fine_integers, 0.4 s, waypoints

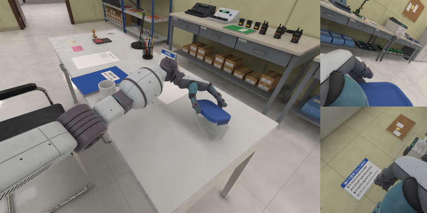R 743 -132 1160, 84 52 12, 49 -84 25, 119, tips 21 -14 152, 30 130 154, 6 130 155. L 947 350 855, -27 -83 -49, -94 34 -5, 94, tips 28 -11 154, 30 -130 154, 4 -121 155. Camera 449 34 1294, 48 61 -63, 81 -59 4
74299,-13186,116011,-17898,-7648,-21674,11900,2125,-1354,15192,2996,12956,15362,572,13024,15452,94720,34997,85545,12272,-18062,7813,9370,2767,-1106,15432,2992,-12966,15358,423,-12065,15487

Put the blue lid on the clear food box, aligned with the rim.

74300,-13200,116034,-17899,-7641,-21680,11900,2124,-1353,15192,2996,12954,15362,572,13023,15453,94033,33017,84545,12298,-18042,7879,7942,2525,-3084,15311,2995,-12954,15362,601,-10162,15463
